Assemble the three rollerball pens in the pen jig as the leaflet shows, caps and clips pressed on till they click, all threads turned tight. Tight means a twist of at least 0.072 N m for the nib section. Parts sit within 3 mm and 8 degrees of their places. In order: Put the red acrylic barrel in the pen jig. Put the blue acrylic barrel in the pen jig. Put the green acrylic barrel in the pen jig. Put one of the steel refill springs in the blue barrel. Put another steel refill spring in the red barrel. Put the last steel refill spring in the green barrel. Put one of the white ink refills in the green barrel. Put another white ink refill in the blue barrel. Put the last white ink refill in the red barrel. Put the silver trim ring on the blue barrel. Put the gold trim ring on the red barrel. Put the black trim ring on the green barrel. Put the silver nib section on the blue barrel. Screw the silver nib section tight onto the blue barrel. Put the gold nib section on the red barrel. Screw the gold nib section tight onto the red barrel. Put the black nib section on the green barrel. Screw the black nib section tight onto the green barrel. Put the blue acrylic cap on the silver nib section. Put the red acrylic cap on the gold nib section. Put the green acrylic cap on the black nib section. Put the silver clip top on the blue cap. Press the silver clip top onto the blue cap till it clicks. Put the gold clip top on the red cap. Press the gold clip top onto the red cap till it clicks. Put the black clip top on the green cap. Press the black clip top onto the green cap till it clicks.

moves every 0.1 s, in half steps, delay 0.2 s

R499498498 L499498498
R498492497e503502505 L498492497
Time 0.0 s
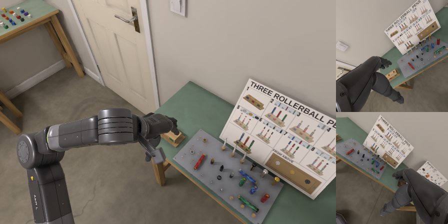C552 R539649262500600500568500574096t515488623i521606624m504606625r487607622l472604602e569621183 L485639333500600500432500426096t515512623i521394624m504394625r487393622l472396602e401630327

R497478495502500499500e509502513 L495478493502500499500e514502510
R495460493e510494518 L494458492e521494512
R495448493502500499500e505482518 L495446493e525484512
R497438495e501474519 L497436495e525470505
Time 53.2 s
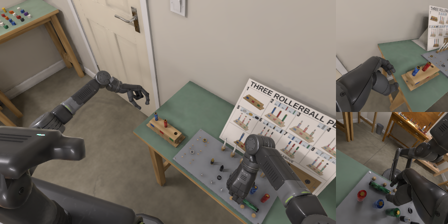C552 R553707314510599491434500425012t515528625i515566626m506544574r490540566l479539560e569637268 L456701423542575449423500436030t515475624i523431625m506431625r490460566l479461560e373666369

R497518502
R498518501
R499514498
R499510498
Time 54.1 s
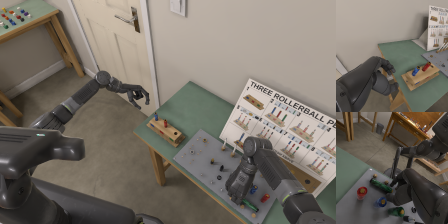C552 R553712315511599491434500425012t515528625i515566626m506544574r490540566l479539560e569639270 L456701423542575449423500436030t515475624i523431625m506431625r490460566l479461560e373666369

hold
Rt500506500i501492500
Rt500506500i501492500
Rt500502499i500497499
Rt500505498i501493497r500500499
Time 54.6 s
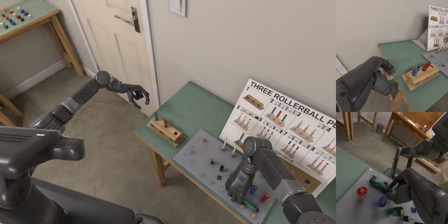C552 R553712315511599491434500425004t515532625i516560626m506544574r490540566l479539560e569639270 L456701423542575449423500436030t515475624i523431625m506431625r490460566l479461560e373666369

Rt501510497i502490496m500500497r500500497l500500498
Rt501513496i502487496l501500497
Ri502488496m500500497r500500497
Rm500500497r500500497l501501497
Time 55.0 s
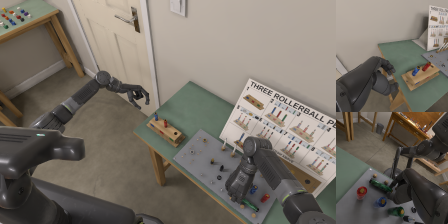C552 R553712315511599491434500425003t515533625i516558626m506544573r490540565l479539558e569639270 L456701423542575449423500436030t515475624i523431625m506431625r490460566l479461560e373666369

Rm500500497
Rm500500497r500500497l500500498
R499490498m500500497r500500497l500500498
R499478498
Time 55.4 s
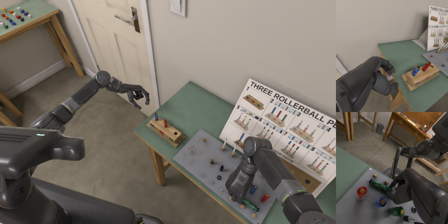C552 R553712315511599491434500425002t515533624i516558626m506544569r491540561l479540555e569639270 L456701423542575449423500436030t515475624i523431625m506431625r490460566l479461560e373666369

R497464499m500500497r499501497l500501498
R497456499
R497452499m500500497l500501498
R499450498
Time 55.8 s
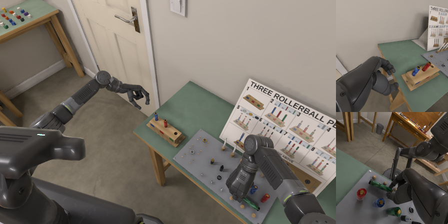C552 R553708315511599491434500425002t515533624i516558626m507544566r490540558l479541553e569638269 L456701423542575449423500436030t515475624i523431625m506431625r490460566l479461560e373666369

R497448499502504503500t502512496m500501498r500501499l500501499
R495446503507510507500
R488448511513518513500
R478456520520526515500r500502499
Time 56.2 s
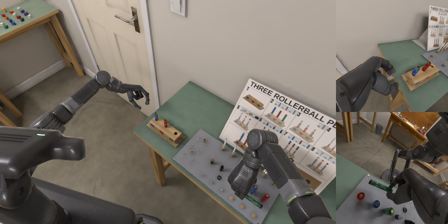C552 R553699315509599492433500426003t515533624i516558626m507545563r490541557l478542551e570636267 L456701423542575449423500436030t515475624i523431625m506431625r490460566l479461560e373666369

R468466531523530516500
R462476540524530517500
R460484544524528517500
R458488545524530517500
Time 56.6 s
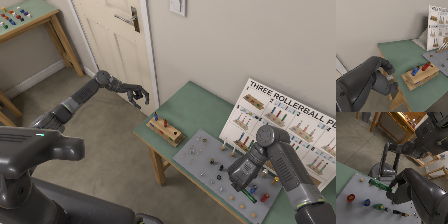C552 R548691320499600504421502438003t515533624i516558626m507545563r490543556l478542551e570635262 L456701423542575449423500436030t515475624i523431625m506431625r490460566l479461560e373666369

R456488545526530516500
R456486545527530515500
R455488543528530512500
R456488545528530510500
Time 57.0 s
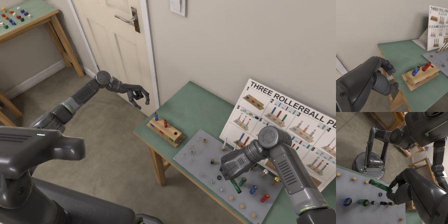C552 R540689330491597521411501455003t515533624i516558626m507545563r490543556l478542551e570635259 L456701423542575449423500436030t515475624i523431625m506431625r490460566l479461560e373666369

R455490543530530508500
R456488545532530507500
R455490543532530507500
R453488544532528507500
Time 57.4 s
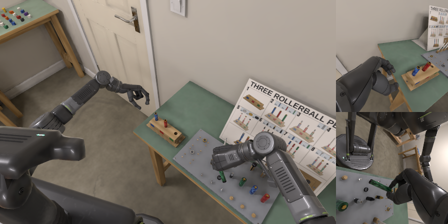C552 R532687339491591540403501474003t515533624i516558626m507545563r490543556l478542551e569635255 L456701423542575449423500436030t515475624i523431625m506431625r490460566l479461560e373666369

R453492544531528506500
R451492546530530501500
R451492546530530498500
R451490546531530496500e503496512
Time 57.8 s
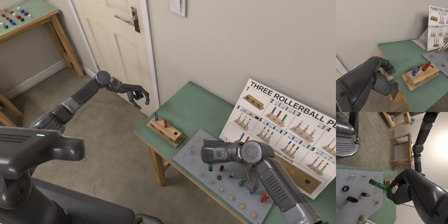C552 R524685349497581559400501494003t515533624i516558626m507545563r490543556l478542551e569635252 L456701423542575449423500436030t515475624i523431625m506431625r490460566l479461560e373666369

R455490543529528497500
R459490535527524496500
R463494530522520497500
R465494527519516496500
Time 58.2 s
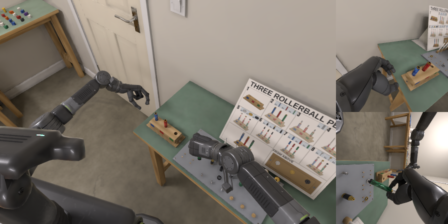C552 R516683358511568572401502514003t515533624i516558626m507545563r490543556l478542551e569635254 L456701423542575449423500436030t515475624i523431625m506431625r490460566l479461560e373666369

R466494528519516496500t502509498i501492497e499528537
R465492531521518495500t502507498i501493498e497548538
R464494532521520495500i500494498m500499501r500500501l501499501
R461492539523524491500t501508498i501493498m500499502r500499502
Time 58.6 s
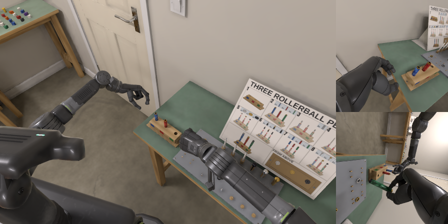C552 R510682364521558578403502525003t516533624i516558626m507545563r490543556l478542551e570637260 L456701423542575449423500436030t515475624i523431625m506431625r490460566l479461560e373666369

R456490545526528489500t501509498i501491497
R452488550530532487500t500510497i501490497r499500500
R450490551529532485500t500511497i501489496m500501499l500501499
R452494550528530484500t500512496i502488496r500501499
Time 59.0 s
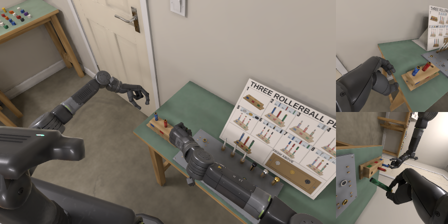C552 R503681372537545582409502541003t517533625i516559626m507544564r490542557l479541552e567650271 L456701423542575449423500436030t515475624i523431625m506431625r490460566l479461560e373666369

R456502545528530484500r500501499
R463518535526528485500m500500499
R473532524521526485500
R484538511515518487500
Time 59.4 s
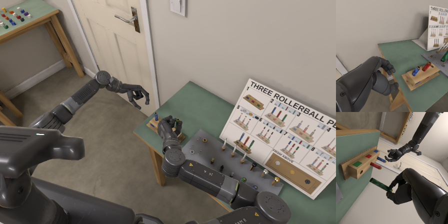C552 R495680382557525578419500559003t516534624i516558626m507545563r490543556l478542551e557667290 L456701423542575449423500436030t515475624i523431625m506431625r490460566l479461560e373666369

R492536506509512492500t501509498i502490497
R497530499t501505499i501494498m500500501
R499524498t500505499m500499502r500499501l500499501
R501514497502500499500m500499503r500499502l501499502
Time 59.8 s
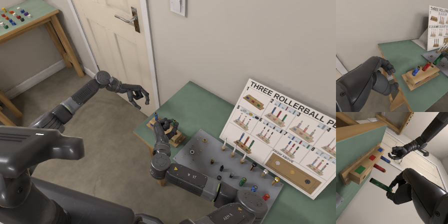C552 R493686384567515573426500567003t516533624i516558626m507545563r490543556l478542551e547679295 L456701423543575449423500436030t515475624i523431625m506431625r490460566l479461560e372666369

Rt500507498
Rm500500502r500499502
hold
hold
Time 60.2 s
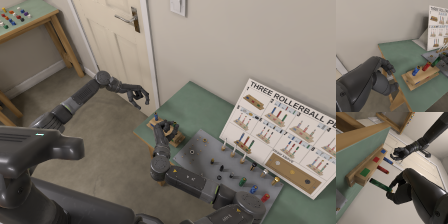C552 R493689384567514573426500568003t516533625i516559626m507544566r490542558l479541553e546681294 L456701423543575449423500436030t515475624i523431625m506431625r490460566l479461560e373666369

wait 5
R502498499
hold
hold
hold
R501500497e504494502
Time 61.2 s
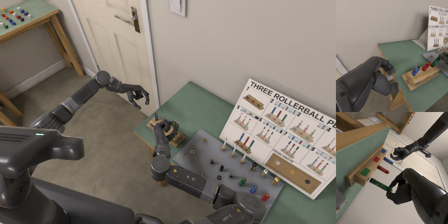C552 R493689384567514573426500568003t516533625i516559626m507544566r490541559l479541553e546680294 L456701423543575449423500436030t515475624i523431625m506431625r490460566l479461560e373666369

R502504496500498500500
R503506498
R502508499
R499508498
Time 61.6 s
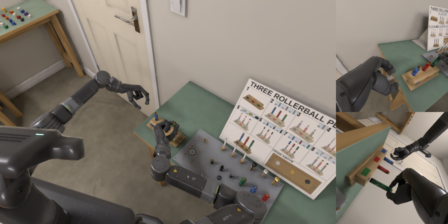C552 R493689384567514573426500567003t516533625i516559626m507544566r490541559l479541553e547680294 L456701423543575449423500436030t515475624i523431625m506431625r490460566l479461560e373666369

R499508498
R499506498
hold
hold
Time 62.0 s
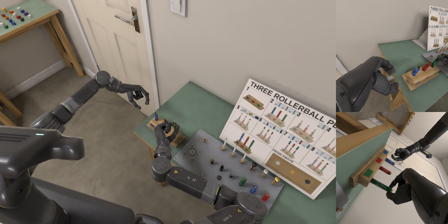C552 R493692384566514574426500567003t516533625i516559626m507544566r490541559l479541553e547680294 L456701423543575449423500436030t515475624i523431625m506431625r490460566l479461560e373666369

hold
R499500498
R499502498
R499506498
R501508497
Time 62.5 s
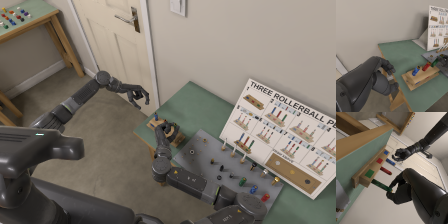C552 R493692384566514574426500567003t516533625i516559626m507544566r490541559l479541553e547680293 L456701423543575449423500436030t515475624i523431625m506431625r490460566l479461560e373666369

R501514497
R501520497
R499520498
R499516498
